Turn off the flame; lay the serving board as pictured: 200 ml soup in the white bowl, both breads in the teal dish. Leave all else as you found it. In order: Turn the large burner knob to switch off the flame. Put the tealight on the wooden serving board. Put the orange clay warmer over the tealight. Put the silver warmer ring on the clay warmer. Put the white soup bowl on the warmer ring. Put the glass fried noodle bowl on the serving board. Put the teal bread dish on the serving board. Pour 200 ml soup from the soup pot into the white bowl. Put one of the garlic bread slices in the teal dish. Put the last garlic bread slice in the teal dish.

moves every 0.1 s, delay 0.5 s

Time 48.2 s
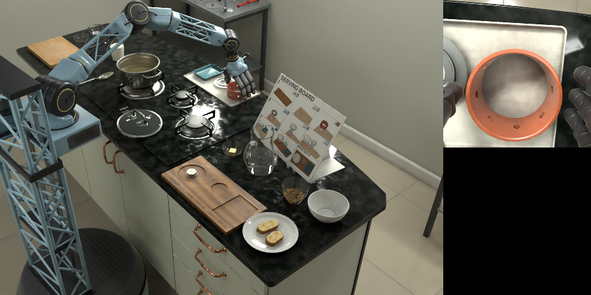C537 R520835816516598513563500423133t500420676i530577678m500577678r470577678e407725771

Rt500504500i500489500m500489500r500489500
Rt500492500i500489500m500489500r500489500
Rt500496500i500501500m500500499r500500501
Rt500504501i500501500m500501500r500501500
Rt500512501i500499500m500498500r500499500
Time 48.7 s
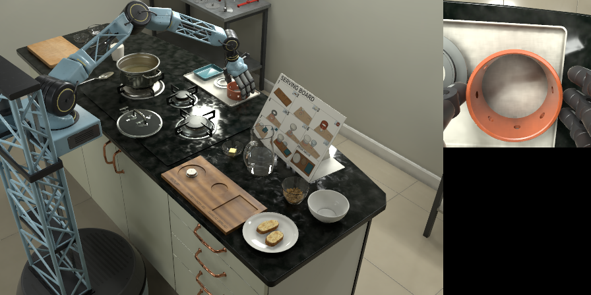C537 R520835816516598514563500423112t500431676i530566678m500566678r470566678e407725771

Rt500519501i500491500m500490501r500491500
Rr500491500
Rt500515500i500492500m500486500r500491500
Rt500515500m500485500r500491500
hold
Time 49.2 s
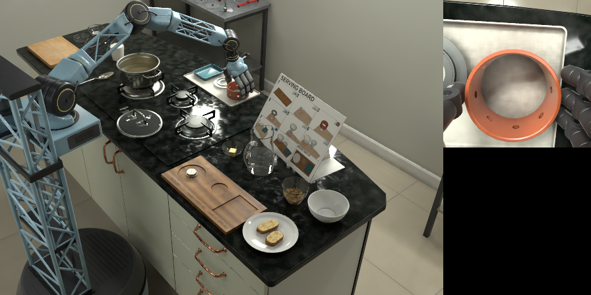C537 R520835816516598514563500423111t500429676i530561678m500563678r470560678e407725771

R500498500t500516500
R500490500
R499480497
R494474482500502500500
R488475466500505500500
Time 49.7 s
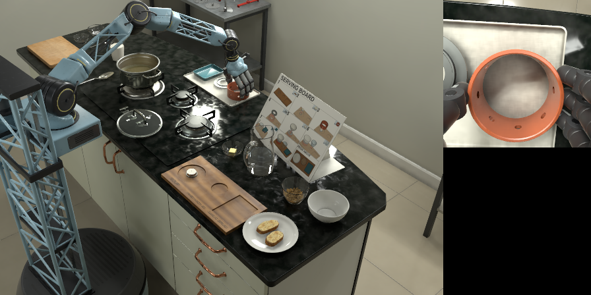C537 R520835816516598513563500423106t500433676i530555678m500563678r470557678e407725771

R485478454500507500500e480462495
R483481449500507501500
R483484446499508501500
R483483445499508501500
R482483446499508500500e484468489
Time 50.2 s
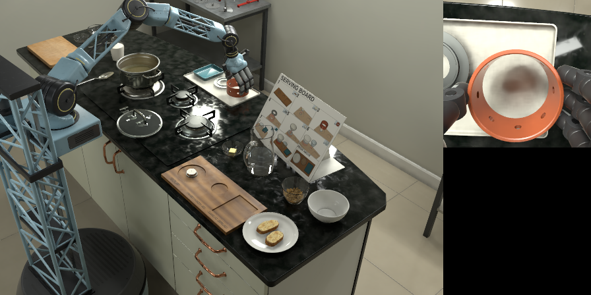C537 R518827809517598513561500421106t500433676i530555678m500563678r470557678e403715769

R482484446499507500500e485470489
R482485446499507501500
R483485445499508501500
R483487444499508501500
R482489445499508501500
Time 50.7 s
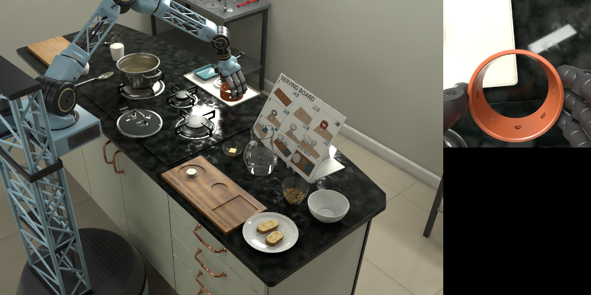C537 R509818783519598512550501413106t500433676i530555678m500563678r470557678e395696763

R482491444498508500500e491480486
R482494444499508500500e492483486
R482497445499508501500
R482499444499508501500
R483501443499508500500
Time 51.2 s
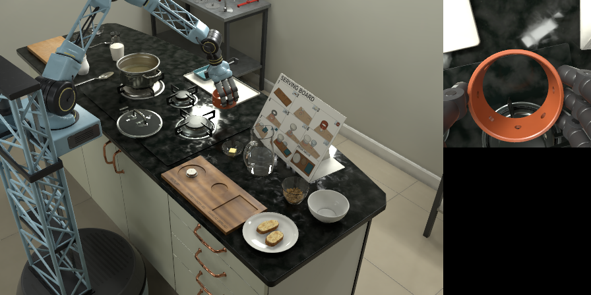C537 R501812758520598510539501408106t500433676i530555678m500563678r470557678e390684757

R482503444499508500500
R482506444499508501500e507490483
R483509445499508501500e510492484
R483511445499508501500e513494482
R482512445500508500500e515494480
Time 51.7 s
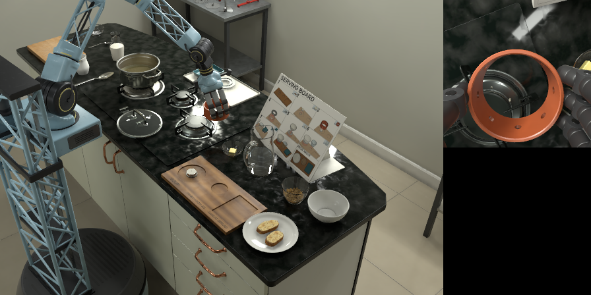C537 R491810727521598506524501403106t500433676i530555678m500563678r470557678e388672745

R482514445500508500500e517495478
R482514446499508500500e519496477
R482514446499508501500e521498476
R482514446499508501500e522499475
R482514446500507500500e523501473
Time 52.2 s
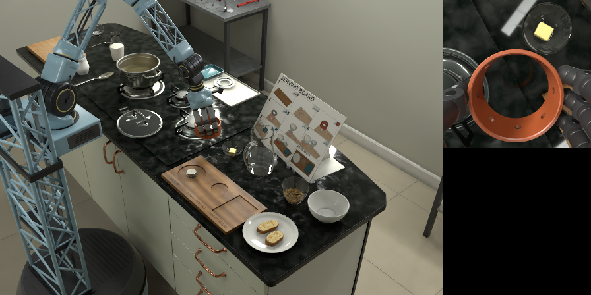C537 R483814701521598503512500401106t500433676i530555678m500563678r470557678e392667737

R483514448500507500500
R485511456500506500500
R489508468499505500500
R494504483499503500500
R497501494
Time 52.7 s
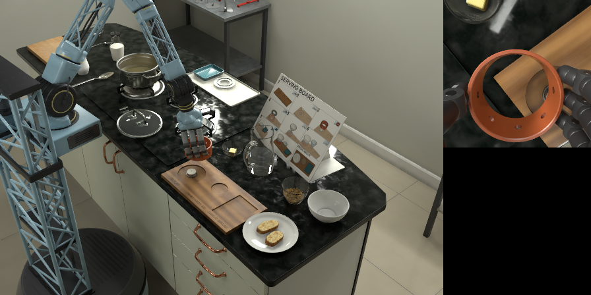C537 R474822674521598500498500400106t500433676i530555678m500563678r470557678e402665724

hold
hold
R501503501500500503500
R502506501500500506500
R503509501501500507500
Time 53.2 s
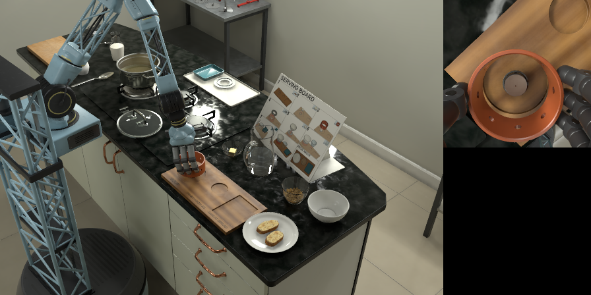C537 R468826657521598498490500401106t500433676i530555678m500563678r470557678e411666713

R503509500501500507500
R501509499
R501509500500500501500
R499507500500500497500
R498505500499500494500
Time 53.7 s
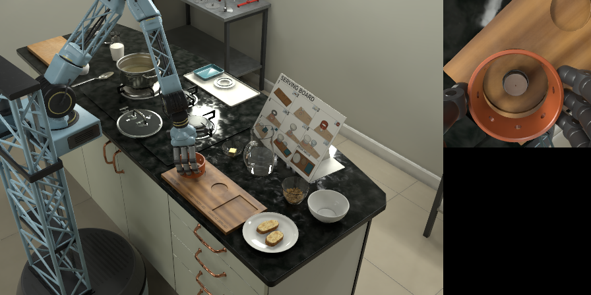C537 R469828657515599498490500401106t500433676i530555678m500563678r470557678e414670717

R498503501499500493500
R498503500499500494500
R499501499500500496500
hold
R500500500
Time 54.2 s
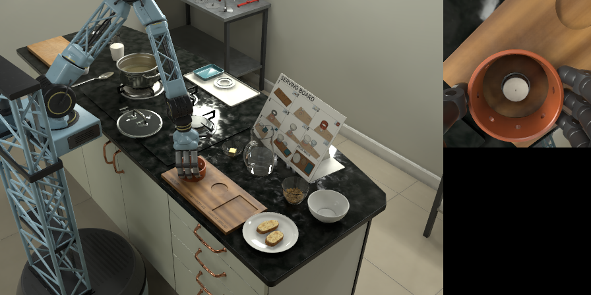C537 R469833657515599498490500401106t500433676i530555678m500563678r470557678e418673716

hold
Rt500515501i500495500m500486500r500494500
Rt500509503i500503500m500492502r500502501
R500500500t500495504i500521501m500502503r500524500
Rt500484502i500549492m500518502r500547492
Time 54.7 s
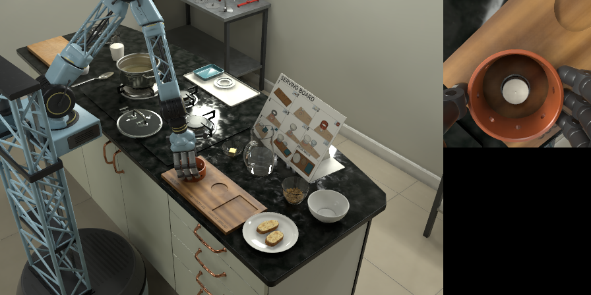C537 R469834657521598498490500401106t500433676i530555678m500563678r470557678e417670712

Rt500476499i500555484m500521500r500558480
Rt500483498i500545480m500517499r500538483
Rt500489498i500524485m500513498r500519488
Rt500495498i500512491r500509494
Rm500504499r500506495
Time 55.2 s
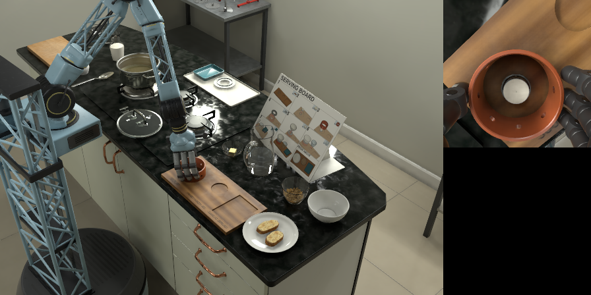C537 R469834657521598498490500400111t500430678i530568680m500565680r470571680e417670712

R500498500t500500499m500499499r500504496
R500488500t500504500m500495500
R500477503t500507500m500492500
R503471516500499499500t500509500m500490500
R506472532500497499500t500510499m500490499
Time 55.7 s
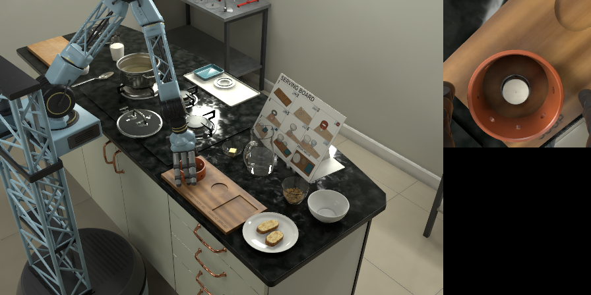C537 R469834657521598498490500401152t500409677i530621660m500590678r470622659e417670712

R510480547500495499500t500509499m500490499
R511487553501495498500t500507500m500490500
R512492556501495498500t500506500m500490500e478499525
R512491556501494498500t500507500m500489500e478501526
R512491558501494498500t500507500m500488500
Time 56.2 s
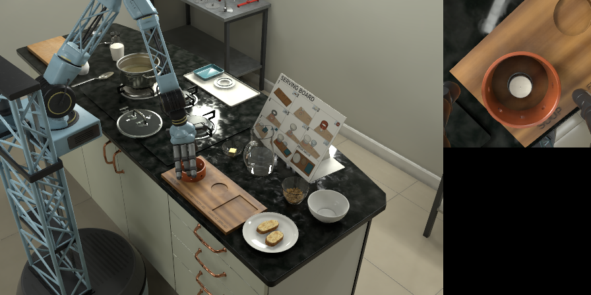C537 R470823663522598499492500400136t500419676i530623658m500578678r470619662e407664715

R512491557502495498500t500508499m500488500
R512492556502495498500t500508499m500489500
R511492556501494498500t500508500m500489500
R511493557501494498500t500508500m500489495
R511493556502494498500t500509500m500488490e486507521
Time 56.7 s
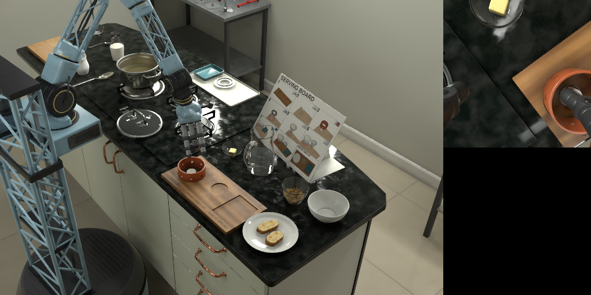C537 R476818691525597502501501400109t500429676i530623658m500562678r470619662e394662727

R512495556502494498500t500510500m500489486
R512497556502495498500t500510500m500490487
R511499557502495498500t500509498m500496492
R511500556502494498500t500510493m500496496
R512500557502494498500t500511488
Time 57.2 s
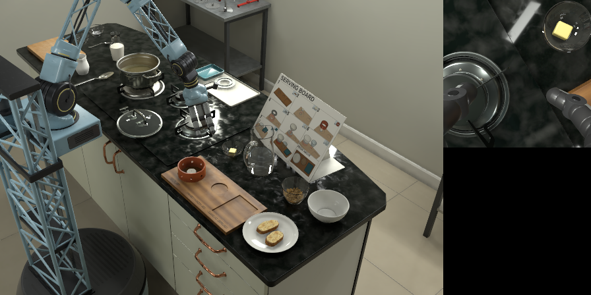C537 R481814717527596505510503401083t500439676i530623658m500545675r470619662e387664736

R512502557502494498500t500511485e497516519
R511504557503495499500t500510488e498518520
R511505556503495499500t500507498i500500499m500493498r500504496
R512506555503494498500t500496504i500502498m500499500r500506495
R512508555502494498500t500497500i500502498
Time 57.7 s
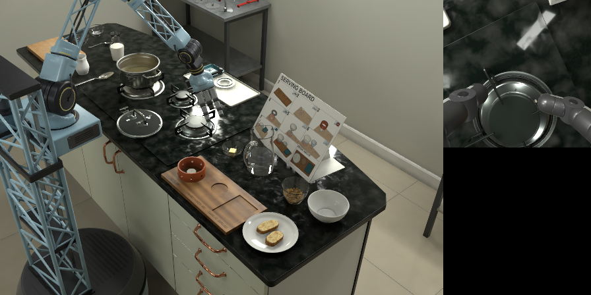C537 R487813746529595510520505402056t500454672i530623658m500533660r470619662e382670747

R511510555502495498500t500501497m500503501
R511510556503495498500t500502498i500503497m500497499r500502498e505524518
R511510555503494498500t500507498i500499500m500488495r500497503e506524516
R512510555503494499500t500502499i500503497m500501501r500500499e508525515
R512511555503494499500i500503497m500505502e509527514
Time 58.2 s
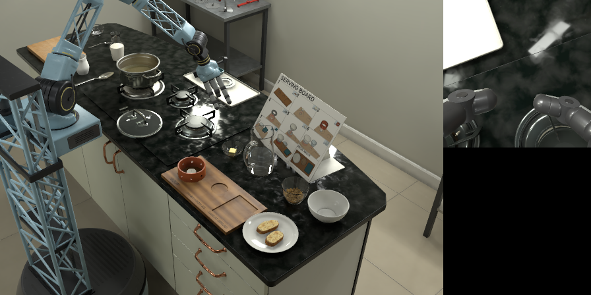C537 R494816777529594516530507405044t500462662i530621660m500530659r470622659e381682759

R512510555503495498500i500507494
R511510555503495498500
R511509553503495498500i500505496r500501500
R510509544503495499500i500502498
R508507532503496499500i500501499
